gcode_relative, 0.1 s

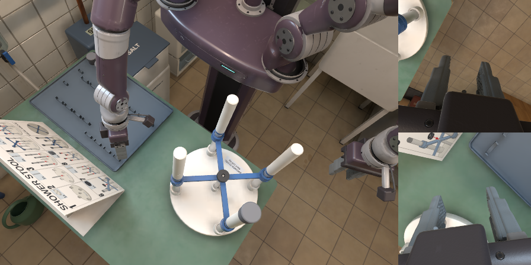R 472 -66 183, 18 10 -98, -61 -77 -19, 54. L 192 476 334, 0 0 -100, -38 93 0, 36. Base. Camera 617 243 968, -39 -18 -90, -60 79 10

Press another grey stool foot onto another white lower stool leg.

T1 G91 G1 X-12.0 Y-17.4 Z-11.1 A-0.6 B0.7 C-4.4 S54.1
